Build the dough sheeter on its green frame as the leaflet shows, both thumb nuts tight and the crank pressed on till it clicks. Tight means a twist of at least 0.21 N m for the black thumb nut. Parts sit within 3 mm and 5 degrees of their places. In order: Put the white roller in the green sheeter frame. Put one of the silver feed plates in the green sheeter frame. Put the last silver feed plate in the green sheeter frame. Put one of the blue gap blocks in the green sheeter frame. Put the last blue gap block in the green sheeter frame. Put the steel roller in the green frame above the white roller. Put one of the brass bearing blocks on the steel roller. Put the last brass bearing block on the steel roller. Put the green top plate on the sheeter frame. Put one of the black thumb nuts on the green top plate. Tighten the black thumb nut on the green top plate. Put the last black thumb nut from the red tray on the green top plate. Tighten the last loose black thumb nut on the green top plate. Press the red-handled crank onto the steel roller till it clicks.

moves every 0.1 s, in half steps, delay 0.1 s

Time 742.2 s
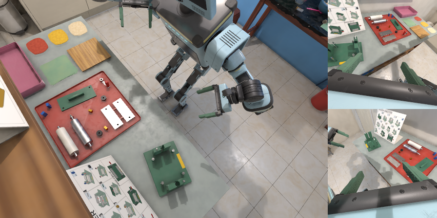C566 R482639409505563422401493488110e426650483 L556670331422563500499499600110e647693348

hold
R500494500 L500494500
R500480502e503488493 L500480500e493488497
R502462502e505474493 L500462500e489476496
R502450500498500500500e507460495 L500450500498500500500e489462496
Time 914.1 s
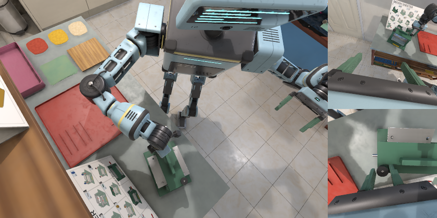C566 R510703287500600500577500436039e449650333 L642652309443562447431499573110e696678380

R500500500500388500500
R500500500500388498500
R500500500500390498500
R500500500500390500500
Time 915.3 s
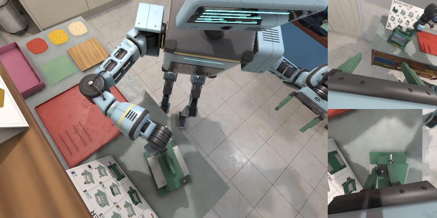C566 R510703287500600500580500561030e449650333 L642652309443562447431499573110e696678380

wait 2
R500500500500546500500e500494500
R500500500500594500500
R500500500500612500500
R500500500500610500500
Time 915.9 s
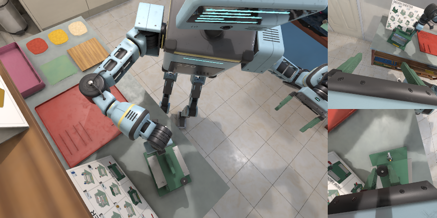C566 R510703287500600500595500530030e449649333 L642652309443562447431499573110e696678380

R500500500500612502500
R500500500500612502500
R500500500500612502500e500500500
R500500500500610502500
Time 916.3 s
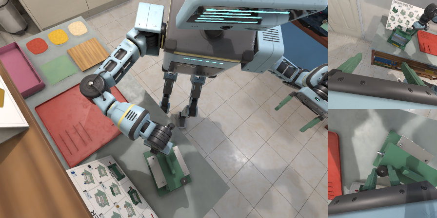C566 R510703287500600500586500449030e449651333 L642652309443562447431499573110e696678380

R500500500500612500500
R500500500500612500500
R500500500502612500500
R500500500502612500500e500500500
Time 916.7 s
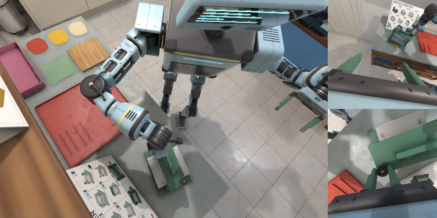C566 R510703286500600500510500401030e449652333 L642652309443562447431499573110e696678380

R500500500500612500500
R498500500500612500500
R498500500500612500500
R500500500500612500500
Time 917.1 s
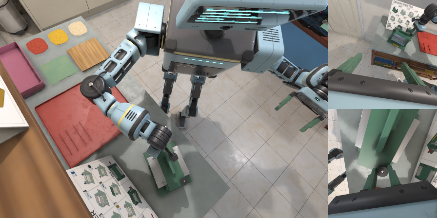C566 R510703286500600500433500426030e449653333 L642652309443562447431499573110e696678380

R500500500502612500500
R500500500502612500500e500502500
R500500500500610500500
R500500500500612500500
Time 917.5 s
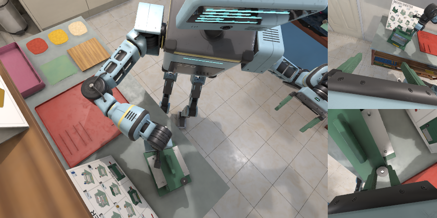C566 R510704286500600500400500501030e449654333 L642652309443562447431499573110e696678380

R500500500500612500500
R500500500500612500500
R500500500500612500500
R500500500500610502500e502502500
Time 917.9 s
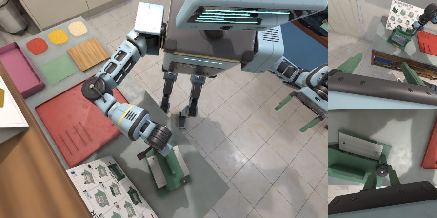C566 R510704286500600500426500568030e449656333 L642652309443562447431499573110e696678380

R500500500500610502500
R500500500500604500500
R500500500500566500500
R500500500500524500514
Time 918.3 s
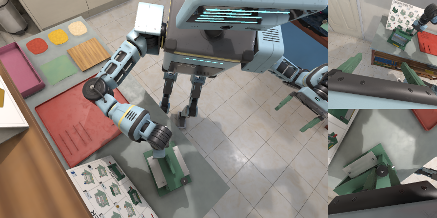C566 R510704287500600500498500600030e450657333 L642652309443562447431499573110e696678380

R500500500500504500509
hold
hold
R500500500500492500500
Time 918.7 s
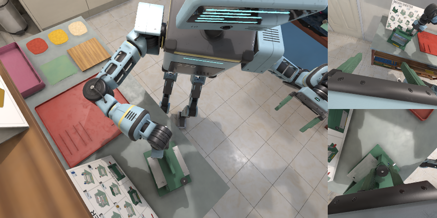C566 R510704287500600500508500600039e450658333 L642652309443562447431499573110e696678380

R500500500500458500500
R500500500500420500500
R500500500500400500500
R500500500500396500500
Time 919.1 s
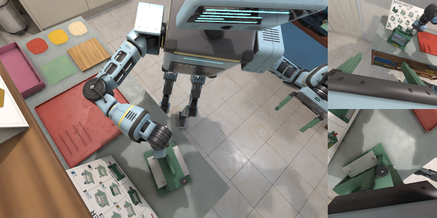C566 R510704286500600500478500598039e450657333 L642652309443562447431499573110e696678380

R500500500500396500500
R500500500500396500500
R500500500500396500500
R500500500500398500500e498486498
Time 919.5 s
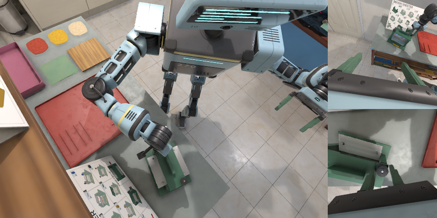C566 R510704287500600500411500545039e449655333 L642652309443562447431499573110e696678380

R500500500500398500500
R500500500500396498500
R500500500500396498500
R500500500500398500500
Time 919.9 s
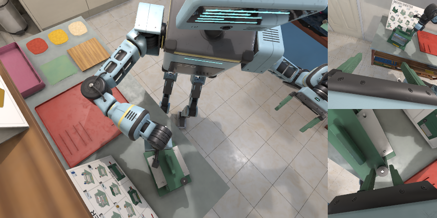C566 R510704286500600500402500479039e449654333 L642652309443562447431499573110e696678380

R500500500500396500500
R500500500500396500500
R500500500500396500500
R500500502500396500500
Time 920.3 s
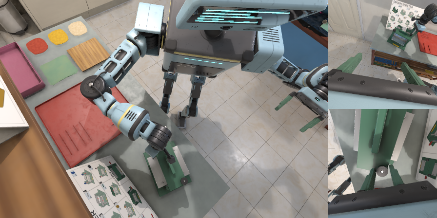C566 R510704286500600500445500417039e449653333 L642652309443562447431499573110e696678380

R500500502500396500500
R500500500500398500500
R500500498500398500500
R500500500500396500500
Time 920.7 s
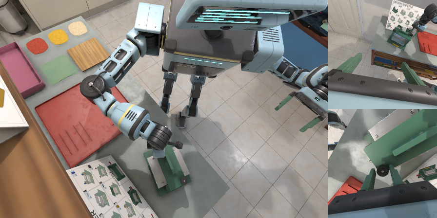C566 R510704287500600500519500402039e449652333 L642652309443562447431499573110e696678380

R500500500500396500500e500488498
R500500500502396500500
R500500500502398500500
R500498500500404500500
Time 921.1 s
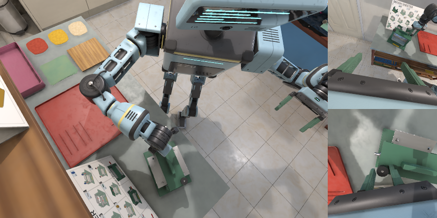C566 R510704287500600501588500452039e449650332 L642652309443562447431499573110e696678380

R500500500500440500500
R500500500500478500500
hold
R500500500500500500461
